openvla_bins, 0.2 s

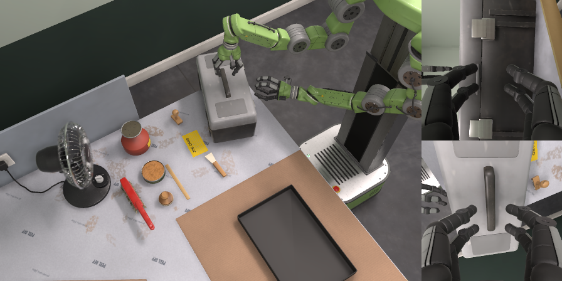R 66 -302 1873, -8 55 83, -98 10 -16, 45, tips 18 -31 147, 18 30 147, -18 30 147, -18 -30 147. L 222 -247 2022, -97 -17 16, 5 52 85, 45, tips 18 31 147, 18 -30 147, -18 -30 147, -18 30 147. Camera 2504, -6 -52 -85

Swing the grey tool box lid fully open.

129 135 138 128 128 128 91 128 128 128 128 128 128 128 128 128 128 128 128 129 134 138 128 128 128 92 128 128 128 128 128 128 128 128 128 128 128 128
